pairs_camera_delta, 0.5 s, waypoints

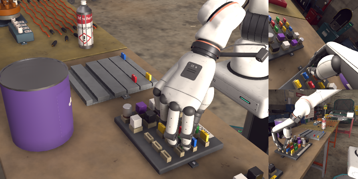R 114 114 755, -8 86 51, -58 38 -72, 0, tips 24 58 176, 34 75 177, 9 76 178, -15 61 79, -31 59 72. Base. Camera 532, 2 -85 -52

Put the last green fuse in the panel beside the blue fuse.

position x=+0 y=+4 z=+3 rotation rx=+0.7 ry=-0.1 rz=+0.3 thumb thumb_x=+0 thumb_y=+20 thumb_z=-8 index index_x=-3 index_y=-10 index_z=-4 middle middle_x=-1 middle_y=-11 middle_z=-6 ring ring_x=+0 ring_y=+0 ring_z=-1 little little_x=+1 little_y=-1 little_z=+1
